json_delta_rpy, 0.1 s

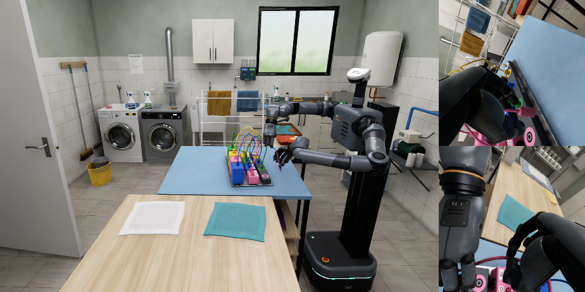R 610 158 227, 1 1 -100, 38 92 1, 0, tips 18 36 108, 24 51 109, 6 45 63, -14 43 56. L 548 164 132, 43 -17 -89, 4 99 -16, 27, tips 17 -25 123, 26 -69 125, 6 -69 124, -15 -69 121. Base. Camera 957 1526 736, -4 -94 -34, -100 4 0

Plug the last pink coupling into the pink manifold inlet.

{"left": {"grip": 0.29}}
